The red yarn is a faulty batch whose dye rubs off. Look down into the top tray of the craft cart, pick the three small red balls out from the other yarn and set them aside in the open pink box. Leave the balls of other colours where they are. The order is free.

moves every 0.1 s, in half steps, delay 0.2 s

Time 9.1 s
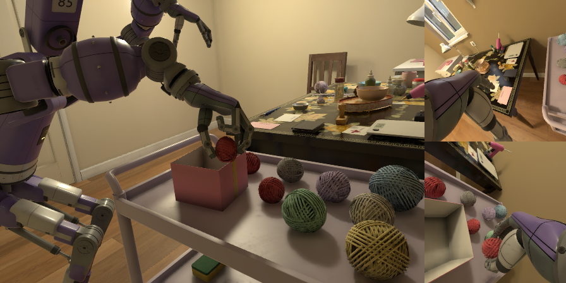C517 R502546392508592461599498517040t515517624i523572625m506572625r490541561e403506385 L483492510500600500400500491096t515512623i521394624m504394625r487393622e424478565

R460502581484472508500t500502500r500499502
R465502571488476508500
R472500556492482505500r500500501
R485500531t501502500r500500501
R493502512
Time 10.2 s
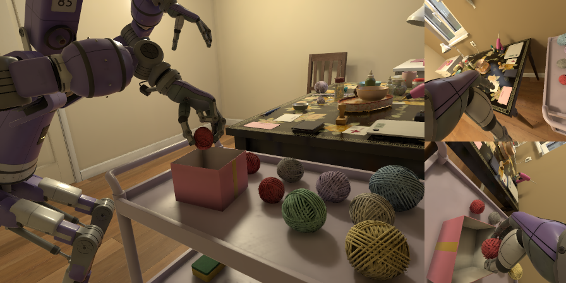C517 R492547412513586452591508540041t515516625i523572625m506572625r490540564e402505384 L484492510500600500400500490096t515512623i521394624m504394625r487393622e424478566

R510590475e502530499
R509584477e503524501
R507570481e503518501
R506552487
R503538491
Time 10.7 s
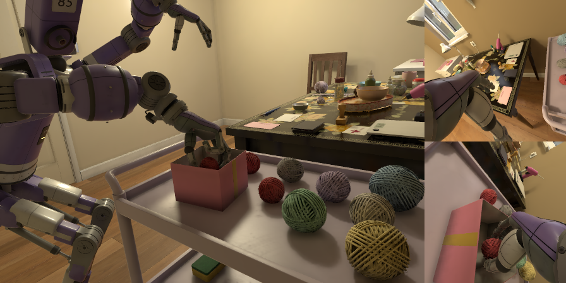C517 R494567407513587452592508539041t515516625i523572625m506572625r490540565e402511384 L484492510500600500400500490096t515512623i521394624m504394625r487393622e424478566

R501520494
hold
hold
hold
R500502500t500502500
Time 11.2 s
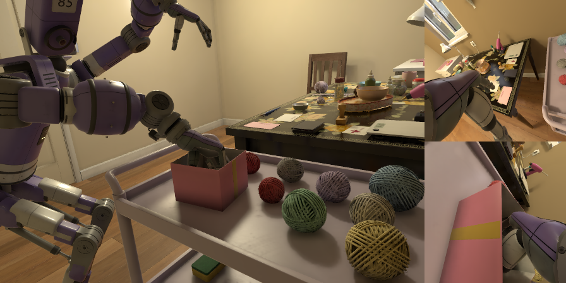C517 R494574405513587452592508540041t515516625i523572625m506572626r490540565e402512384 L483492510500600500400500490096t515512623i521394624m504394625r487393622e424478565

Rt500501500i500499500m500499500
R502504499t500499500i500501500m500501500
R502504499t500499500i500502500m500502500
R500504500t500498500i500503500m500502500
Rt500497500i500503500m500503500
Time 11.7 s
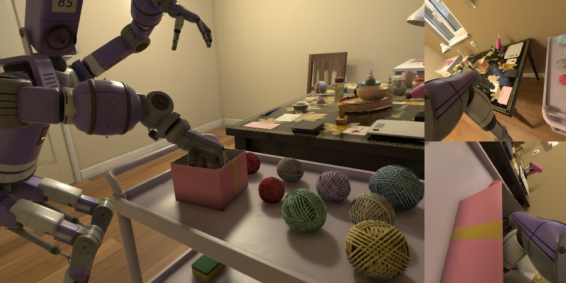C517 R494574405513587452592508539043t514515625i524573625m506573626r490540565e403512384 L484492510500600500400500490096t515512623i521394624m504394625r487393622e424478565

Rt500495500i500507500m500507500
Rt501494500i500509500m500510500
Rt501497500m500507500r500500501
R500482504
R500454512503502501500t500495500i500506500m500506500
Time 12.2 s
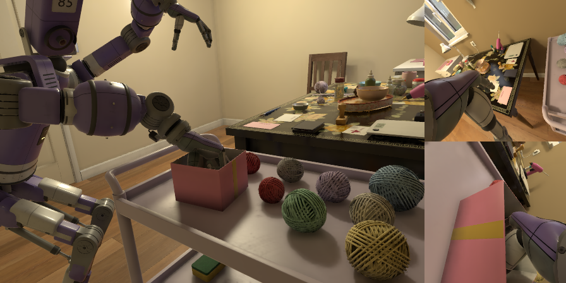C517 R494575405513587452591508540058t515509625i524582625m506582626r490540565e403512384 L484492510500600500400500490096t515512623i521394624m504394625r487393622e424478565

R499422520507504500500t500493500i500508500m500508500
R497400525510506501500i500506500
R511396521510508501500e510476508
R535398510512510500500e525474517
R563420490513510501500e540476529
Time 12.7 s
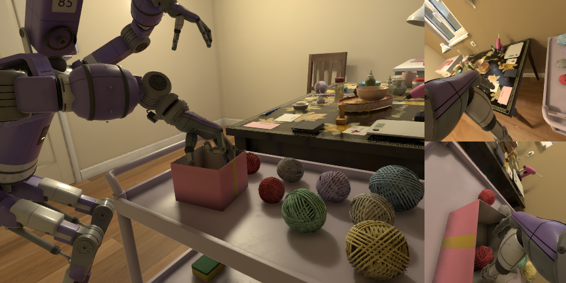C517 R494558409512589456593506537073t515503625i524591625m506591626r490540566e403507384 L483492510500600500400500490096t515512623i521394624m504394625r487393622e424478565

R586448471513510501500e555482541
R600482456513510501500
R603506450512510500500
R589530454511508498500
R570560464511508498500
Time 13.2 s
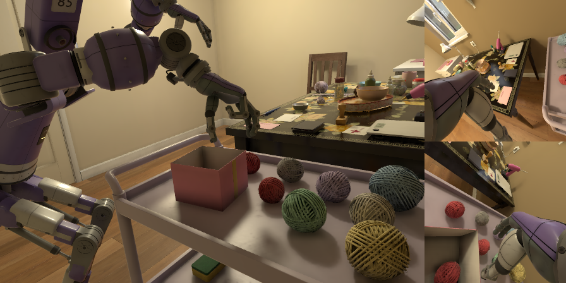C517 R513544404507594466596503529074t515502625i524591625m506592626r490540566e418503396 L484492510500600500400500490096t515512623i521394624m504394625r487393622e424478566

R546578475508506497500
R522578486506506498500
R507558493
R501528497
hold
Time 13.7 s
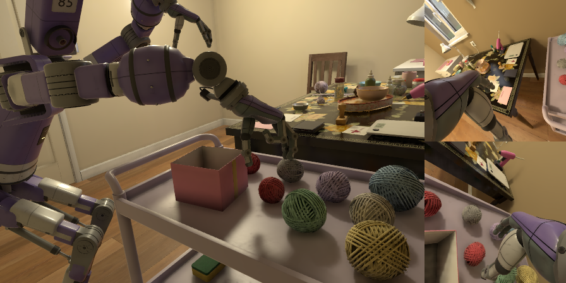C517 R526559397506596473597501523074t515502625i524591625m506592626r490540566e427510405 L484492510500600500400500490096t515512623i521394624m504394625r487393622e424478565

R500500500
hold
R500510500
R500532500
R500550500
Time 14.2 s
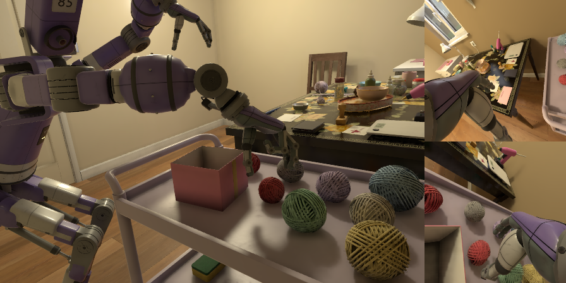C517 R526562397506596473597500523074t515502625i524591625m506592626r490540566e427511405 L484492510500600500400500490096t515512623i521394624m504394625r487393622e424478565

R500558500
R500552500
R500538500
R500524500
hold
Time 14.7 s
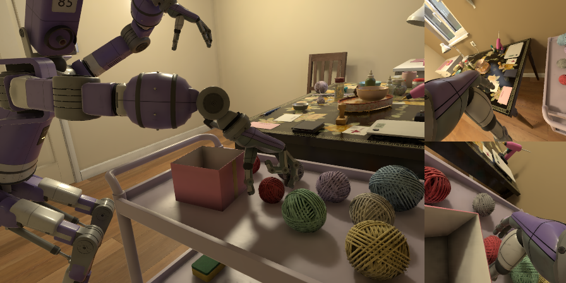C517 R526574397506596473597501523074t515502625i524591625m506592626r490540566e427516406 L484492510500600500400500490096t515512623i521394624m504394625r487393622e424478565

hold
R500500500
hold
Rt500503500i500495500m500495500
R500502500t500509500i500490500m500490500
Rt500510500i500489500m500488500
R500502500t500510500i500496500m500495500
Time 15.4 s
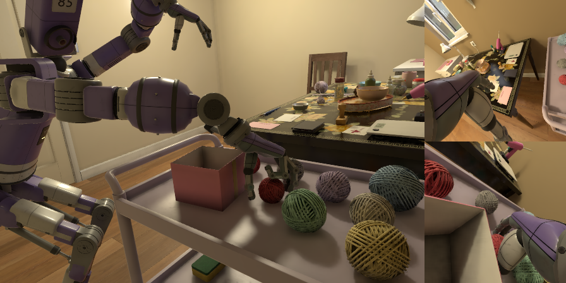C517 R526576397506596473597500523066t515505625i524586626m506587626r490540566e428517406 L484492510500600500400500490096t515512623i521394624m504394625r487393622e424478565

Rt500502500i500496500m500495500
Rt500498500i500499500m500499500
R500486500503498501500t500511498i500493499m500492498r500500499
R502454499506496506500t502528495i499486498m500486496r500500497
R499422498508494512500t503538490i498482496m500482494
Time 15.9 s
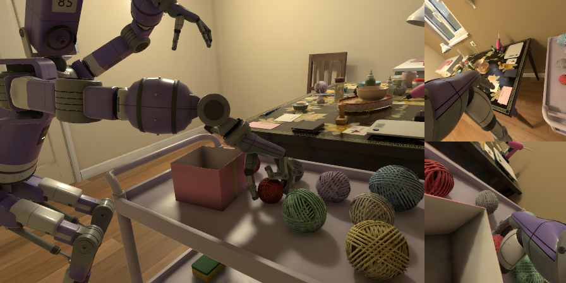C517 R526575397506596474597501524052t515512625i524579625m506579625r490540566e428517406 L484492510500600500400500490096t515512623i521394624m504394625r487393622e424478565

R497402502508490516500t502529494i498485498m500485496r500500497
R485398507510486520500t501523495i499486498m500486497r500500497
R466402517514486522500t500514498i500490499m500490498
R447412525517484522500t500509499i500494499m500494499r500500497
R433442529514486522500t500505500i500497500m499496500
